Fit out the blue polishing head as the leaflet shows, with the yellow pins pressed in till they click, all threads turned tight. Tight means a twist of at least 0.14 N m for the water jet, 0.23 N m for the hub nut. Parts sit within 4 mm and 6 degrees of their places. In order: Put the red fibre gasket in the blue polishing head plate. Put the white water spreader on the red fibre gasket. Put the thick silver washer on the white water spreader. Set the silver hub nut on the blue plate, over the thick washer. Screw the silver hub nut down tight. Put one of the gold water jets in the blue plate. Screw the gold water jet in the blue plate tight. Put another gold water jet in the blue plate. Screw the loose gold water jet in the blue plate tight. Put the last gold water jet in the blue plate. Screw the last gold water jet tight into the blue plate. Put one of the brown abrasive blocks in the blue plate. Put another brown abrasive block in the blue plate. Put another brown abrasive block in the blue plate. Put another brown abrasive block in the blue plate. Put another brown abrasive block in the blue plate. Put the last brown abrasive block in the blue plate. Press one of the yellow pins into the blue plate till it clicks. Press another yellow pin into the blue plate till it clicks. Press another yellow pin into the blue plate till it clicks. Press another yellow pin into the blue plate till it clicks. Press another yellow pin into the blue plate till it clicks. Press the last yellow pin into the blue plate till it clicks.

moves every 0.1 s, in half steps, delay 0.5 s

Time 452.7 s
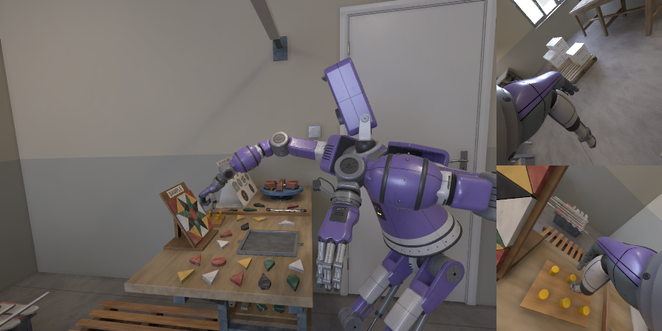C508 R444603598500600500402500518017t515524624i515569625m506544574r490540566e536526602 L541576400500600500553500585096t515512623i521394624m504394625r487393622e623538391

Rt500504500i500495500
hold
Rt500504500i500495500
Rt500504500i500495500
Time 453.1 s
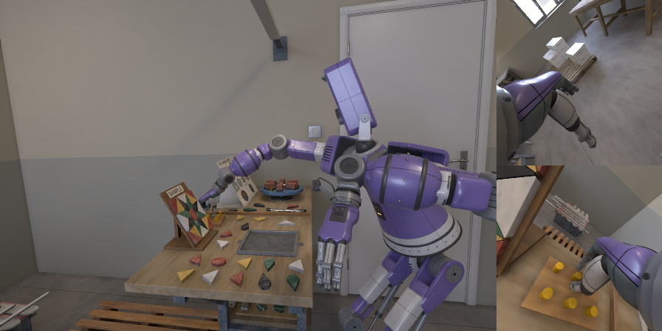C508 R443606598500600500402500518017t515524624i515569625m506544574r490540566e535527601 L541576400500600500553500585096t515512623i521394624m504394625r487393622e623538391

Ri500495500
Rt499503500i500494500
Rt499503500i500494500
Rt500501500i500498499
Rt501507498i501493497m500500499r500500499
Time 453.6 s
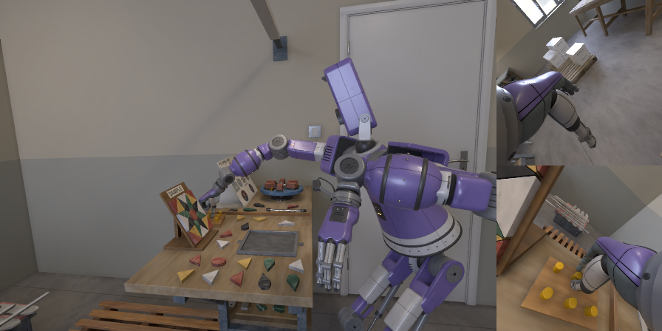C508 R443606598500600500402500518009t516529624i516563626m506544574r490540566e535527601 L541576400500600500553500585096t515512623i521394624m504394625r487393622e623538391

Rt502514496i502487495m500500497r500500497
Rt502517494i503484494
Rm500500497r500500497
Rt502517495i503484494m500500497r500500497
